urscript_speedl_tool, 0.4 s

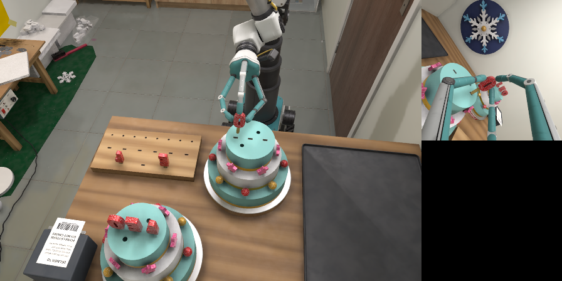R 44 559 503, -14 6 -99, -86 -50 9, 27, tips 0 -22 199, 14 8 198, -18 11 199. Base. Camera 1638, -3 79 61, 100 4 0

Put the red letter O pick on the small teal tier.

speedl(in_tool([-0.008, 0.002, 0.011, -0.01, 0.02, 0.01]), a=5)
rq_move(239)
set_thumb([0.000, 0.000, 0.000])
set_index([0.000, 0.000, 0.000])
set_middle([0.000, 0.000, 0.000])
set_base([0.000, 0.000, 0.000])
